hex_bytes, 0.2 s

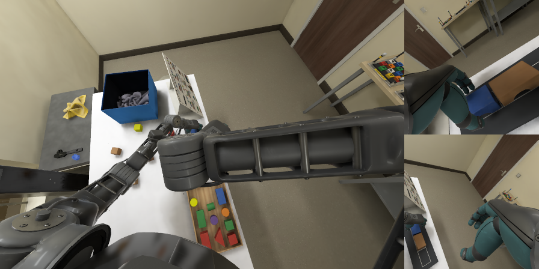R 26 402 132, 0 100 0, 63 0 78, 52, tips 15 15 124, 24 81 126, 6 83 125, -10 40 65. L -53 850 353, 1 100 0, -95 1 -32, 62, tips 15 -8 124, 24 -85 126, 6 -84 125, -10 -40 61. Base. Head 17 69. Camera 903, 0 93 36, 100 0 0

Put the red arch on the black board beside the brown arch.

78A76D8D17FD8089C1AC98028367F27FE7BE7FF8007BF7FC80080D7FE8618466CF80380181B5E38008008008008008008008008008007FA815800800800800800
